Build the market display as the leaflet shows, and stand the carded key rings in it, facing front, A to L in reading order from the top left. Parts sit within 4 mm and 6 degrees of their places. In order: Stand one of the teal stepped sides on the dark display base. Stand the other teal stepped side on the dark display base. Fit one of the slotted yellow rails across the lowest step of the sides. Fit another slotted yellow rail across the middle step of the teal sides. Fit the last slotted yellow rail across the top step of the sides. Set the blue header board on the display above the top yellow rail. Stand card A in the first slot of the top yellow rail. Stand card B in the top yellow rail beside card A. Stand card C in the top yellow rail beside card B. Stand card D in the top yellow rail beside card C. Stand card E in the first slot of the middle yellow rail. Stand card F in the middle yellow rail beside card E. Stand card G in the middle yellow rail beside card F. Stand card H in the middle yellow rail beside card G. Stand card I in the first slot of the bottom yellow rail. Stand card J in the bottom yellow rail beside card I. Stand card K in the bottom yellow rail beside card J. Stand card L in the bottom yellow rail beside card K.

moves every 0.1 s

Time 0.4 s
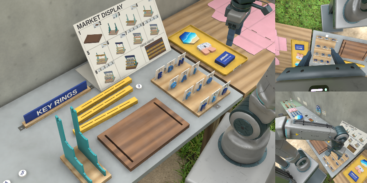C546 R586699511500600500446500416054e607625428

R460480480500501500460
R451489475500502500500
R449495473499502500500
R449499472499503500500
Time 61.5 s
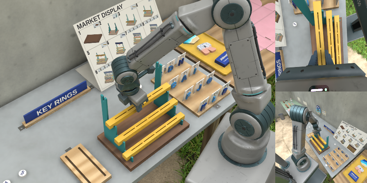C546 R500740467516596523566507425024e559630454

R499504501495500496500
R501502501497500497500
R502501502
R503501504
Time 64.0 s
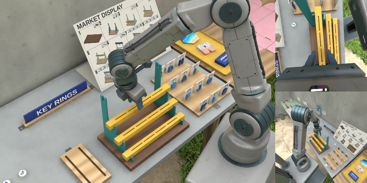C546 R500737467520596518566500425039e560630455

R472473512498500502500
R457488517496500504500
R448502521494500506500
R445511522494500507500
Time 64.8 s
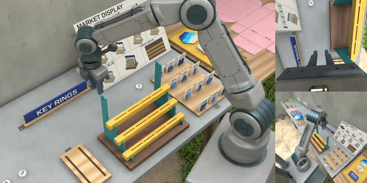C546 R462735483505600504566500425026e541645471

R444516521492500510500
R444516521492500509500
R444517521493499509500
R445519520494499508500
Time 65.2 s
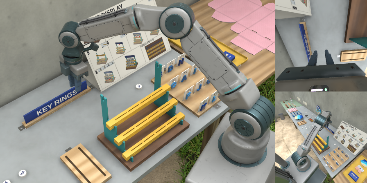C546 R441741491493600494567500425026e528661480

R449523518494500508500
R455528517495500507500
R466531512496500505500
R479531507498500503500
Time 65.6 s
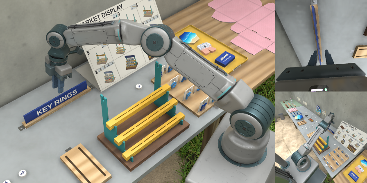C546 R423751499485598487567500426026e516682483

R490523502
R496511501
R499503500
hold
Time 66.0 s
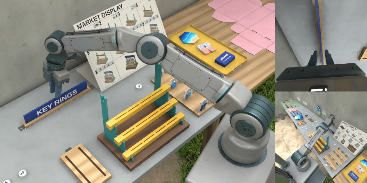C546 R420757499484598486567500426026e513688483

hold
R500513500
R500525500
R500528500
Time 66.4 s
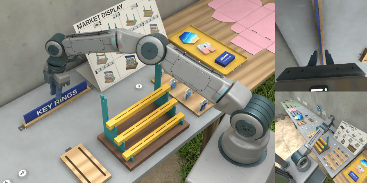C546 R420762499484598486567500426026e513690484

R500518501
R501508500
hold
R500500500
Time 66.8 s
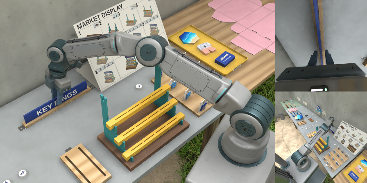C546 R420767499484598486567500426026e513691484

R500500501500500500475
hold
hold
hold
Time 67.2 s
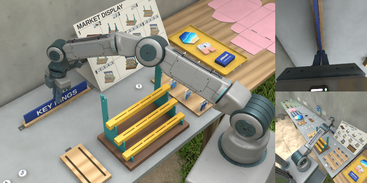C546 R420767499484598486567500426005e513692484

R500499500
R500495500
R500490500
R500487500
R501485499500500500500
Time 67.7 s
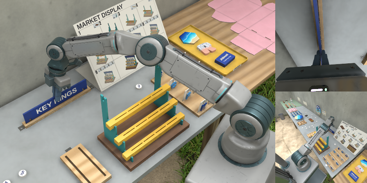C546 R420764499484598486567500425005e513690484

R504476498
R510466497e514475504
R521458495
R531456492501500501500
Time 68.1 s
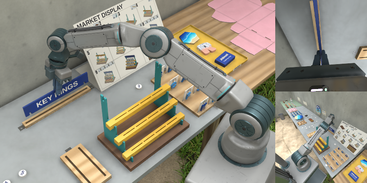C546 R424752498484598486566500425005e518681485

R539457489
R543460487502500501500
R545464487501500501500
R546465486501500501500
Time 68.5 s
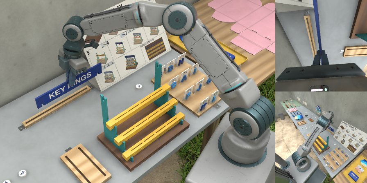C546 R440736493481598489566504425005e535658484

R546465487501500501500
R546465486502500501500
R546466486502500501500
R546466486501499501500
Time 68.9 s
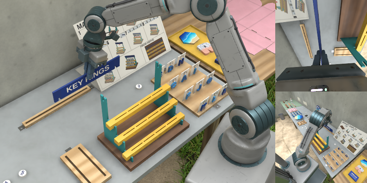C546 R457724488480597491566507425005e554640476

R546465487501499501500
R546465488501500501500
R546465487501500501500
R546467486501500501500
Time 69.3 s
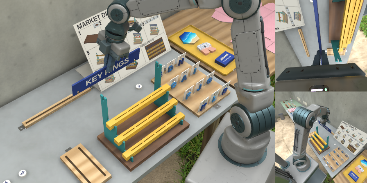C546 R477709482477597493566510426005e572628461

R546474486501500501500
R544483487501500501500
R533499491
R520512495
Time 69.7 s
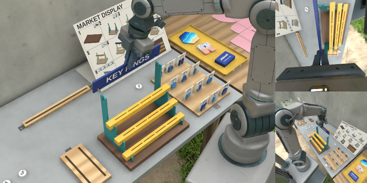C546 R493702477476597495566512426005e583623438

R508513498
hold
hold
hold
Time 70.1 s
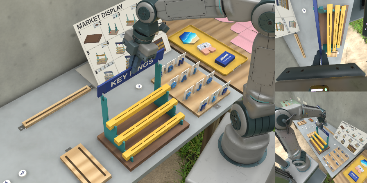C546 R496706476476597494566512426005e583623437

hold
R500501500
R500503500
R499506500
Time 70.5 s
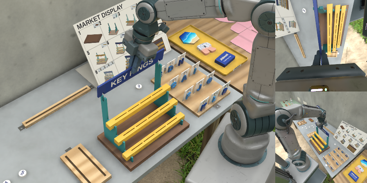C546 R496706476476597494566512426005e583623437

R499506500
R499506500
R500505499
R501503499
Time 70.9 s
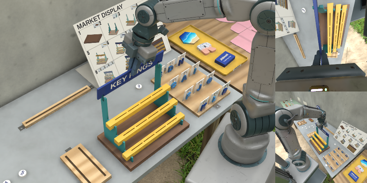C546 R496708476476597494566512426005e583623439

R502502498
R502502497
R501501498499501499500
R500500501497500497500
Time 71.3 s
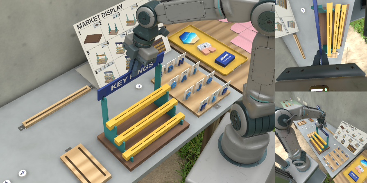C546 R497709475476597494566512425005e583623438

R498501503495500496500
R498502504494500495500
R499503502496500496500
R499504501497500497500
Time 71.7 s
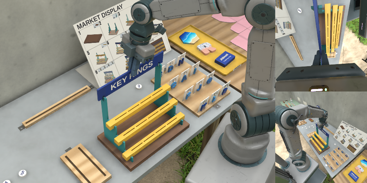C546 R496710476482598488566502425005e581624446

R500505500498500498500
R500506500
R500506500
R500506500
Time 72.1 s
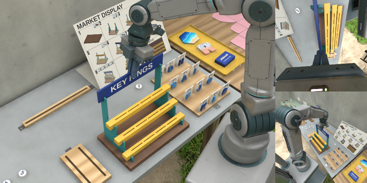C546 R496712476484598486566500425005e579625449

R501505500
R503503502
R504501503
R505500504
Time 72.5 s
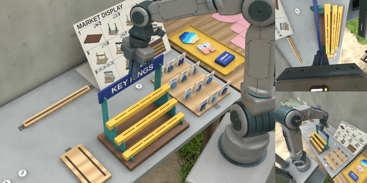C546 R497714477484598486566500425005e580625449

R505500504
R503501502
R499503500
R497504498
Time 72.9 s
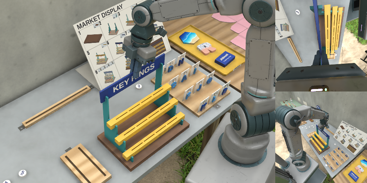C546 R498714478484598486566500425005e580625449

R497504497
R497504497
R498505498
R499505499
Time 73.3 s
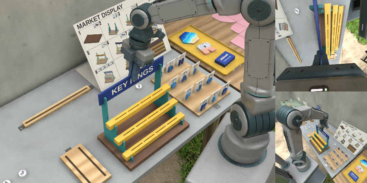C546 R496716477484598486566500425005e579625450

hold
hold
hold
R500501500500500500516
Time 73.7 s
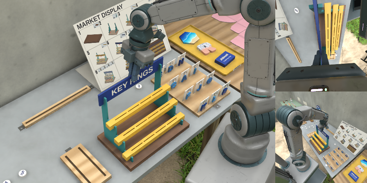C546 R496716477484598486566500425005e579625450

hold
R500501500
hold
R500491500
R500474500
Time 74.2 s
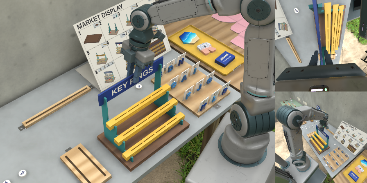C546 R496716477484598486566500425021e579625450

R504462502
R510461504501501500500
R522473509501503499500
R535489515501505499500
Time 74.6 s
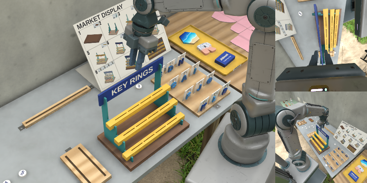C546 R499703478484598487565501424021e582624441

R546504519501506499500
R549513521502507498500
R548517520502507498497e503501475
R547518520502508497500
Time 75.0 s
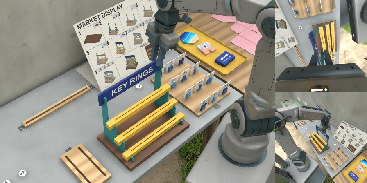C546 R517705485484598490559501419021e585623429

R548518520503508497500
R548518520503508497500
R548520520502507498500
R546521520502507498500
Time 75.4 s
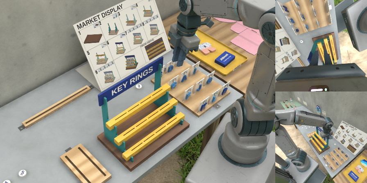C546 R538713493486599495549502413018e586624424

R542525518502507497500
R534529514502506497500
R524531509501504498500
R513529505
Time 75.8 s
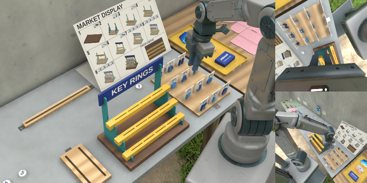C546 R552724499489599498541503409018e586623428

R506521502
R502510501
hold
R500500500
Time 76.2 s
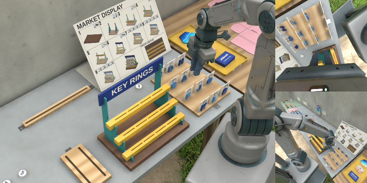C546 R554729499489599498541503409018e586623432

hold
B500500501
B498500507
B495500519
B491500535
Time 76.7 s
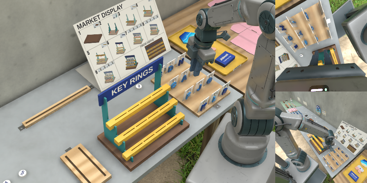C546 R553730498489599498543503410018e587623431

R500499499 B488499550
B485499562
R499500499 B483499571
B481499577
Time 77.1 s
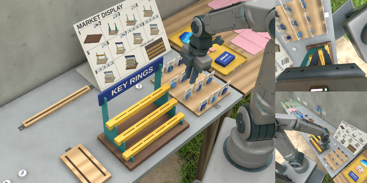C546 R547729487490599496556503417018e591623426

B480498581
B479498583
B480498580
B481499574
